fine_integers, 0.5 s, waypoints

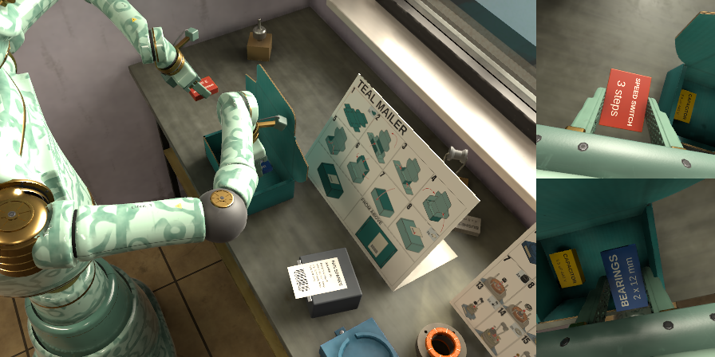R 525 -55 123, 16 1 -99, 1 -100 -1, 42. L 497 222 158, 50 7 -86, 11 -99 -2, 51. Base. Camera 215 -784 1116, 26 55 -80, 90 -43 0
52473,-5482,12253,-31209,-84,-2523,4158,49705,22194,15832,-29860,-1650,-8038,5092,0,0,0

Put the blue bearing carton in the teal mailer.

52487,-5468,12285,-31207,-85,-2525,3697,49126,19978,14918,-30175,-118,-8237,4705,10,-7,1
